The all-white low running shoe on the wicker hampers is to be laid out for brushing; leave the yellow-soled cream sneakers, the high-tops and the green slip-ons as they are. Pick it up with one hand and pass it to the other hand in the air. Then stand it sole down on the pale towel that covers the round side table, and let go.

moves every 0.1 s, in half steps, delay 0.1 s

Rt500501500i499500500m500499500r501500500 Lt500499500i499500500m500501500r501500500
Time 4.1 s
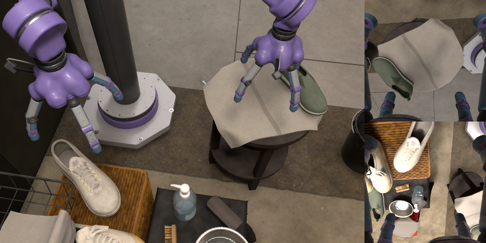C556 R431664369500600500584500554196t500390679i609500679m500609679r391500679 L558685412500600500415500447195t500610679i610500679m500390679r390500679

R496516500499504498500t500512500i488500500m500488500r512500500 L500500500500504500500t500488500i488500500m500512500r512500500
R487540500499510498500 L500500500500510500500i488500500m500512500r512500500
R478564501496514497500t500503501i495500502m500495502r505500502 L500500500500516500500t500497501i495500502m500505502r505500502
R475580503496518495500t500511502i482500503m500482503r518500503 L500500500500522500500t500489503i481500504m500519504r519500504
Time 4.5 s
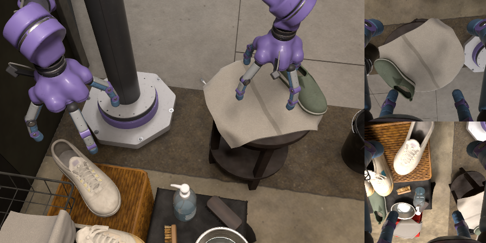C556 R430670369501600500587500549177t500401679i598500679m500598679r402500679 L558685412500600500413500451177t500599679i599500679m500401679r401500679

R470592503495520494500t500499499i498500499m500498499r502500499 L500500500500524500500t500501499i498500499m500502499r502500499
R467600500495522494500t500499499i502500498m500502498r498500498 L500500500500524500500t500501499i502500498m500498498r498500498
R468602502494524492500t500499499i502500499m500502499r498500499 L500500500500524500500t500503499i505500498m500495498r495500498
R468598502494524492500t500515501i481500501m500481501r519500501 L500500500500522500500t500486501i482500501m500518501r518500501
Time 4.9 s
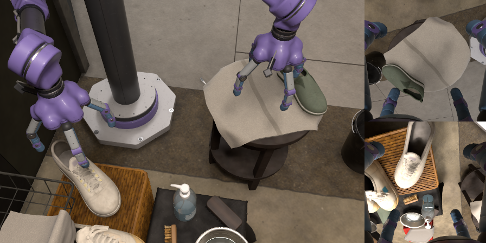C556 R424689369504600496593497536175t500401679i595500680m500595680r405500680 L558685412500600500406500467175t500599679i596500680m500404680r404500680

R470588503495520494500t500503500i499500500m500498500r502500500 L500500500500518500500t500497500i499500500m500501500r501500500
R477574502495516494500t500496499i507500498m500507498r493500498 L500500500500516500500t500502499i506500499m500494499r494500499
R485550501496512495500 L500500500500510500500i512500498m500488498r488500498
R492524502 L500500500t500503499
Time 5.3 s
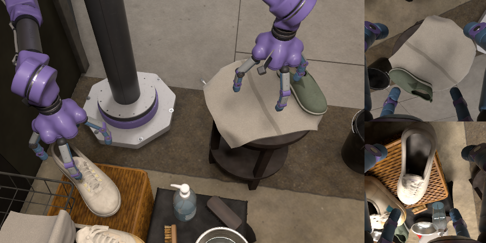C556 R418707369508599493597494523168t500405679i593500680m500593680r407500680 L558685412500600500402500480170t500595680i594500680m500406680r406500680

hold
hold
Ri501500500m500501500r499500500
R499504498t500504500i499500500m500499500r501500500
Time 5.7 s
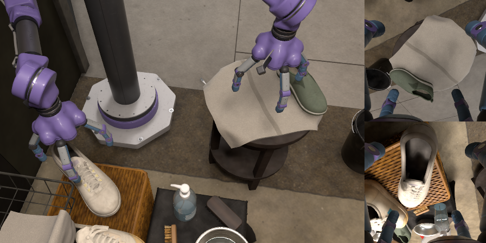C556 R418708369508599492597494521174t500403679i596500679m500596679r404500679 L558685412500600500402500480174t500597679i597500679m500403679r403500679

R493522499499504498500t500511501i486500502m500486502r514500502
R487542500498510496500t500505500i494500500m500494500r506500500
R480558500498514496500i496500500m500496500r504500500
R478566500497516495500t500506499i498500499m500498499r502500499
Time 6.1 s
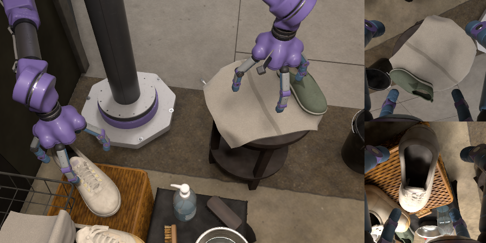C556 R416714369509599491598492517159t500410679i588500679m500588679r412500679 L558685412500600500402500480174t500597679i597500679m500403679r403500679

R476568500497516495500i496500500m500496500r504500500
R478562501497514495500t500504500i496500500m500496500r504500500
R483550501497510495500t500501500i495500500m500495500r505500500
R487538502498508496500t500501500
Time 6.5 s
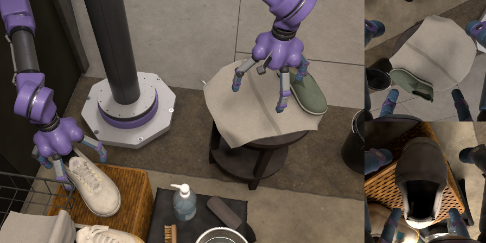C556 R412728369512599489599489506150t500416679i585500679m500585679r415500679 L558685412500600500402500480174t500597679i597500679m500403679r403500679

R494520501t500502500
R498506501t500502500i494500500m500494500r506500500
Rt500509501i484500500m500484500r516500500
Rt500503500i494500500m500494500r506500500
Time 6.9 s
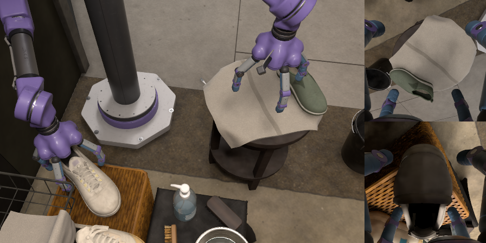C556 R410731369513599488599488504142t500418679i580500679m500580679r420500679 L558685412500600500402500480174t500597679i597500679m500403679r403500679

Rt500514500i481500499m500481499r519500499
Rt500501500i495500500m500495500r505500500
Rt500501500i495500500m500499500r505500500
Rt500504500i495500500m499503500r499501500
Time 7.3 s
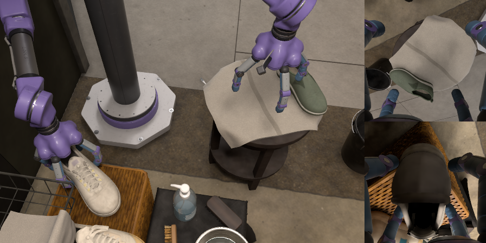C556 R410731369513599488599488504121t500427679i565500679m501568679r433499679 L558685412500600500402500480174t500597679i597500679m500403679r403500679

R500500500t500504500i495500500
Rt500505500i495500500
Rt500505500i495500500
Rt500500499i495500500
Rt500508499i489500498m500488499r512500499
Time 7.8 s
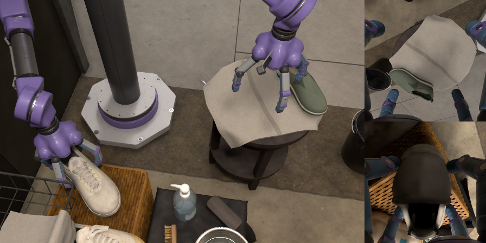C556 R410731369512599488599488504120t500431679i560500679m500570679r432500679 L558685412500600500402500480174t500597679i597500679m500403679r403500679

Rt500519497i473499493m500471495r529500494
Rt500530493i460499485m500457488r543501487
Rt500530492i459498484m498461488r542501487
Ri460496485m494466490
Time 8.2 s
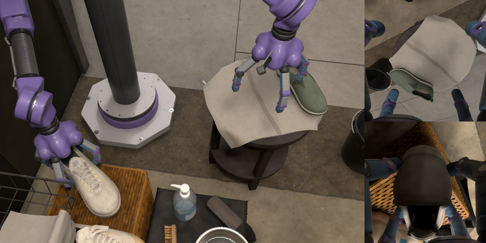C556 R410732369512599488599488504106t500435678i556503678m504560678r436499678 L558685412500600500402500480174t500597679i597500679m500403679r403500679

Ri461494485
Ri461493485m492467490
Rt500527493i461492485r541502487
hold
R504492503500498500500i461490485m492467490 L496500497500506500500
R509480505500494500500 L488500494500512500500
R519474507500488500500 L482500491501518502500
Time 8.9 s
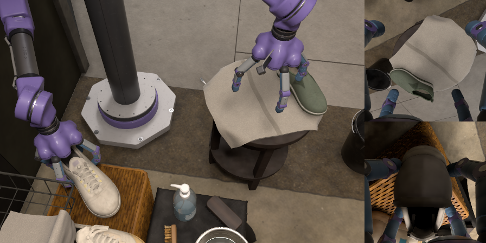C556 R410731369512599488599488505106t500435678i556504678m503560678r436498678 L558685412500600500402500482174t500597679i597500679m500403679r403500679

R527476505502482499500i461488485m491467490 L478502491501524502500
R534478506502474499500 L474502488499528503500
R539476504502470499500t500528493i462487485m490468490r542504486 L471502485499530503500
R545476505502468499500 L470500483499532503500
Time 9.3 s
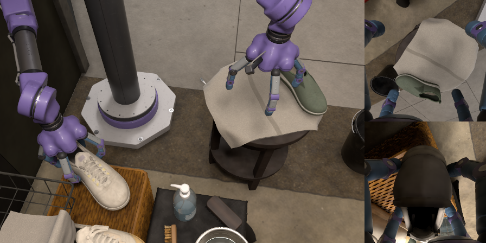C556 R416726370513599491598488518106t500435678i556503678m503560678r436498678 L553685410498600500400498498174t500597679i597500679m500403679r403500679

R549476506502466499500 L470502483499532503500
R552472506501464497500i462486485m489468491 L470502483499532503500
R554470507501464497500 L471502485499532503500
R556468507501466497500t500529493i462485485m489469491r542505486 L470500483497532504500
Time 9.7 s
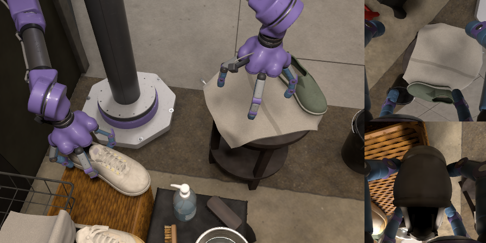C556 R426721372515599496590488541106t500435678i556503678m503560678r436498678 L547686406497600500403497522174t500597679i597500679m500403679r403500679

R555466505501466497500 L468502484497532504500
R554466501501466497500i462484485m488469491 L471502485497532504500
R556466498502464495500 L469502486497532504500
R557468495502464495500i463483485m487470491r543506486 L470502483497532504500
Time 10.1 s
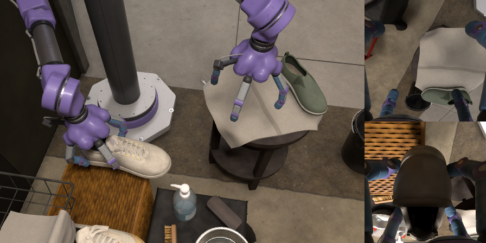C556 R438714373517599501577486563106t500435678i556503678m503560678r436498678 L540686403494600499411495545174t500597679i597500679m500403679r403500679

R556470491501466493500 L470502483498532501500
R553474490499468494500t500528493i463482485 L471500485498532501500
R548476489499470494500 L468500484497532504500
R544480490500474496500 L470502483497532504500
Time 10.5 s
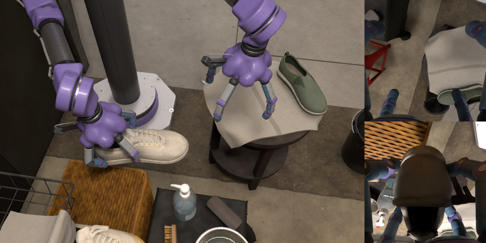C556 R449709372519598507557484580106t500434678i556502678m503560678r436498678 L534686400493600499424495565174t500597679i597500679m500403679r403500679

R538482491500480496500i463481484m486471491r543507485 L470502483497532504500
R523486493500488496500 L469502486496532502500
Ri463480484m485471491 L471500485495532503500
L468502484495532503500
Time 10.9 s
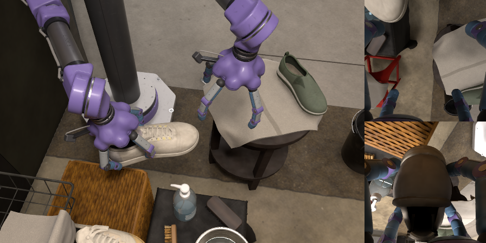C556 R457705370520598510544482588106t500434678i556502678m503560678r436498678 L527687396490600499442495582174t500597679i597500679m500403679r403500679

L470502483496532502500
Ri463479485m484472491 L471502485497532504500
L470500483495532504500
L470500483495532503500
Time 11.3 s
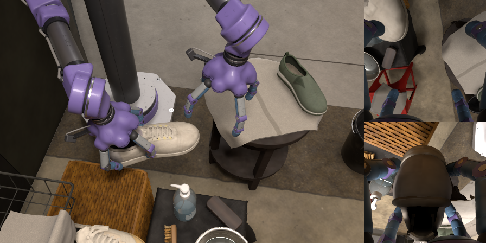C556 R457705370520598510544482588106t500434678i556502678m503560678r436498678 L521687393488599499464497593174t500597679i597500679m500403679r403500679

L469502486496532502500
R500498500501498497500i464480485m482472491r544508485 L469502486495532503500
L470502483495532503500
L470502483495530503500
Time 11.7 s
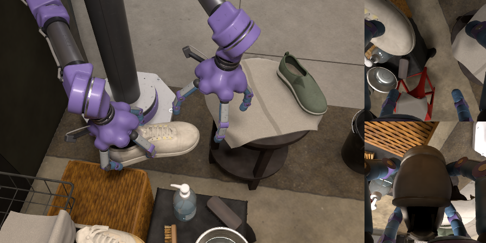C556 R457705370520597510543482588106t500434678i556502678m503560678r436498678 L514687389486599499487500599174t500597679i597500679m500403679r403500679

L470500483495530503500
L469500486495532503500
L469502486494532501500
Rm481472491 L471502485494532501500
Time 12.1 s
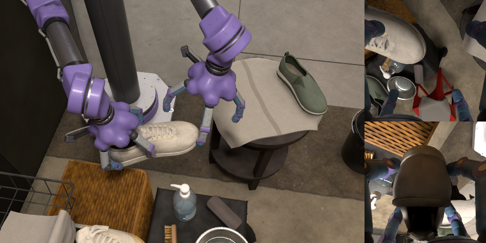C556 R457705370520597510543482588106t500434678i556502678m503560678r436498678 L508687386484599498511503599174t500597679i597500679m500403679r403500679

L471502485495530503500
L473500486495528503500
L476500487495524503500
Rm480472491 L480502490495520503500
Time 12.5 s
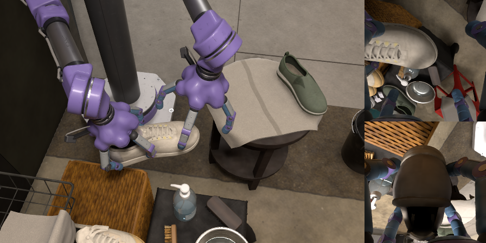C556 R457705370520597510543482588106t500434678i556502678m503560678r436498678 L502688383482598498533508594174t500597679i597500679m500403679r403500679

L485502492496516502500
L488500494498512501500
hold
Rt501528493i465479485m479472490r543508485
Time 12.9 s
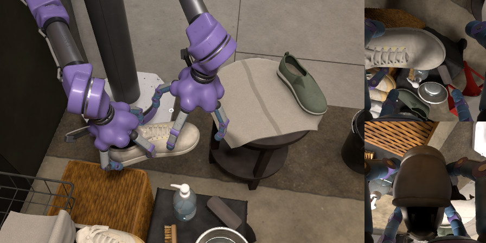C556 R457705370520597510543482588106t500434678i556502678m502560678r436498678 L498688381481598498545510589174t500597679i597500679m500403679r403500679

hold
hold
R500500500500500500500 L492520497t500498500i499500500m500501500r501500500
L481540493498500501500t500493501i491500502m500509502r509500502
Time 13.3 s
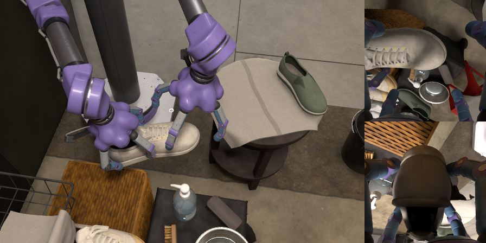C556 R457705370520597510543482588106t500434678i556502678m502560678r436497678 L498688381481598498545511589174t500597679i597500679m500403679r403500679

L474556492t500495500i495500500m500505500r505500500
L477558493i496500500m500504500r504500500
L483552497i498500499m500502499r502500499
R500498500 L490542498t500499499
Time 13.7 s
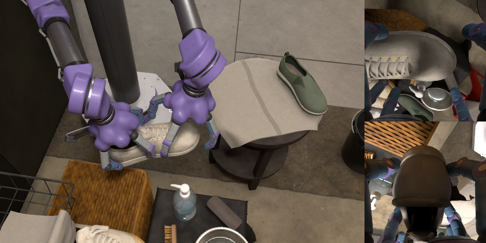C556 R457705370520598510543482588106t500434678i556502678m502560678r436497678 L493700379480598498545511589163t500591679i591500679m500409679r409500679

L495524498t500499500i496500500m500504500r504500500
Lt500487501i480500501m500520501r520500501
Lt500499500i501500500m500499500r499500500
Lt500498499i498500499m500502499r502500499
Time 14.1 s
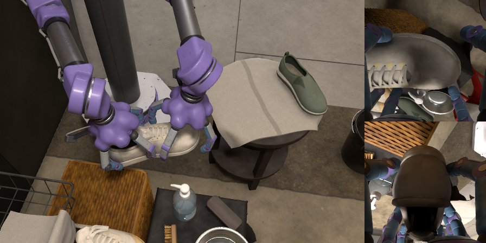C556 R457705370520598510543482588106t500434678i556502678m502560678r436497678 L492704379480598498545511589144t500584679i580500680m500420680r420500680

Lt500501499m500502499r502500499
Lt500497500i502500499m500503499r503500499
Lt500494500m500505500r505500500
Rt501528493m479472490r543510485 Lt500493500m500505500r505500500
